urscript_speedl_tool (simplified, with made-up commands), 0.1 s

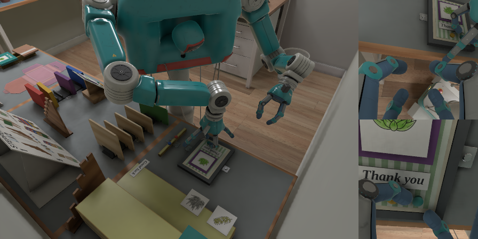R 85 671 591, -8 100 -2, -28 0 96, 22, tips 0 -18 111, 93 0 111, 0 18 111, -92 0 112. L 281 592 625, -55 66 -51, -73 -67 -7, 39, tips 0 26 123, 26 0 123, 0 -26 123, -27 0 123. Camera 691, -2 68 73, 100 3 0

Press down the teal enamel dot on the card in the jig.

right: speedl(in_tool([0.000, 0.000, 0.000, 0.00, 0.00, 0.00]), a=5)
right: rq_move(209)
right: set_thumb([0.000, 0.000, 0.000])
right: set_index([0.000, 0.000, 0.000])
right: set_middle([0.000, 0.000, 0.000])
right: set_ring([0.000, 0.000, 0.000])
left: speedl(in_tool([0.000, 0.000, 0.000, 0.00, 0.00, 0.00]), a=5)
left: rq_move(175)
left: set_thumb([0.000, 0.000, 0.000])
left: set_index([0.000, 0.000, 0.000])
left: set_middle([0.000, 0.000, 0.000])
left: set_ring([0.000, 0.000, 0.000])
